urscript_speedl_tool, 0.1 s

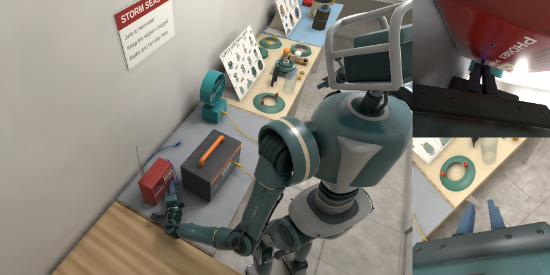R 574 820 1084, -27 82 51, 88 -1 47, 26. L -151 1000 627, -11 8 99, -10 -99 7, 6. Base. Camera 1053, 0 74 67, 100 1 0

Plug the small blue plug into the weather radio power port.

speedl(in_tool([0.000, 0.000, 0.000, 0.00, 0.00, 0.00]), a=5) # right
rq_move(195) # right
speedl(in_tool([0.000, 0.000, 0.000, 0.00, 0.00, 0.00]), a=5) # left
rq_move(194) # left
set_base([0.000, 0.000, 0.00])
